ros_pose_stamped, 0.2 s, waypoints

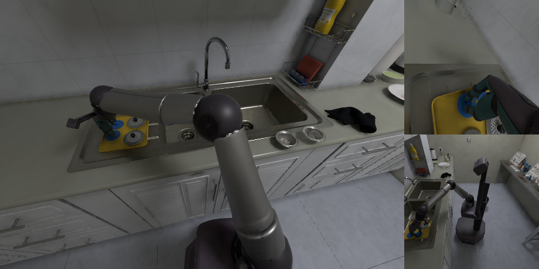R 432 556 868, 0 0 -100, 56 83 0, 6, tips 15 34 125, 24 53 126, 7 57 126, -10 40 66, -21 39 59. Base. Head 2 48. Camera 21 159 1335, 67 2 -74, 4 -100 0
pose: {position: {x: 0.4324, y: 0.5561, z: 0.8685}, orientation: {x: -0.292, y: -0.957, z: 0.002, w: 0.000}}
gripper: {position: 0.0058}
thumb: {thumb_x: 0.0151, thumb_y: 0.0344, thumb_z: 0.1248}
index: {index_x: 0.0241, index_y: 0.0533, index_z: 0.1260}
middle: {middle_x: 0.0066, middle_y: 0.0571, middle_z: 0.1262}
ring: {ring_x: -0.0100, ring_y: 0.0399, ring_z: 0.0661}
little: {little_x: -0.0213, little_y: 0.0392, little_z: 0.0593}
base: {forward: 0.0000, left: 0.0000, turn_left: 0.000}
head: {pan: 0.036, tilt: 0.839}

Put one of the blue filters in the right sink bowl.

pose: {position: {x: 0.4324, y: 0.5561, z: 0.8985}, orientation: {x: -0.291, y: -0.957, z: 0.001, w: 0.000}}
gripper: {position: 0.0000}
thumb: {thumb_x: 0.0161, thumb_y: 0.0434, thumb_z: 0.1218}
index: {index_x: 0.0231, index_y: 0.0503, index_z: 0.1240}
middle: {middle_x: 0.0056, middle_y: 0.0531, middle_z: 0.1232}
ring: {ring_x: -0.0100, ring_y: 0.0399, ring_z: 0.0641}
little: {little_x: -0.0213, little_y: 0.0392, little_z: 0.0583}
base: {forward: 0.0001, left: -0.0001, turn_left: -0.001}
head: {pan: 0.028, tilt: 0.839}
